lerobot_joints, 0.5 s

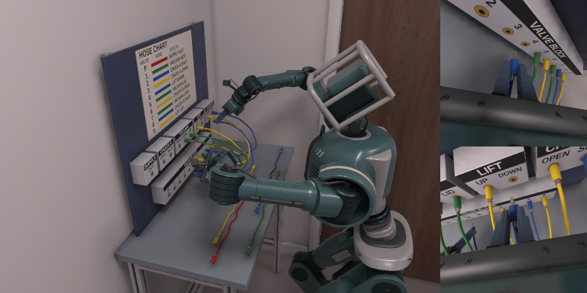R joints 130 49 -110 107 -97 67 -117, 550 -207 1067, 68 5 -73, -1 -100 -8, 13. L joints 105 26 -112 105 -136 40 -57, 565 -19 915, 68 -45 -58, -1 -79 61, 13. Torso joints 281. Base. Camera 69 1068 1618, 32 -84 -44, -94 -33 -5
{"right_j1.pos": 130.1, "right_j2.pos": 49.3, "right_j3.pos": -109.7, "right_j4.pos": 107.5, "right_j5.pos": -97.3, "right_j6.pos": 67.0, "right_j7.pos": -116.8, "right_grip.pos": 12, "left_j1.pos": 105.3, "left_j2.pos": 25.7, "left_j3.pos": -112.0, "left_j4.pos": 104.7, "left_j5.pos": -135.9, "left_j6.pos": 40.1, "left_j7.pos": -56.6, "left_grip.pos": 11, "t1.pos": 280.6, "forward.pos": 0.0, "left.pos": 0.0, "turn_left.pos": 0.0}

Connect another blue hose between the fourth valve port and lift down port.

{"right_j1.pos": 127.1, "right_j2.pos": 48.3, "right_j3.pos": -110.5, "right_j4.pos": 105.3, "right_j5.pos": -99.5, "right_j6.pos": 64.1, "right_j7.pos": -117.2, "right_grip.pos": 0, "left_j1.pos": 103.8, "left_j2.pos": 20.1, "left_j3.pos": -110.7, "left_j4.pos": 100.7, "left_j5.pos": -136.2, "left_j6.pos": 41.7, "left_j7.pos": -55.0, "left_grip.pos": 0, "t1.pos": 280.4, "forward.pos": 0.1, "left.pos": 0.0, "turn_left.pos": 0.0}
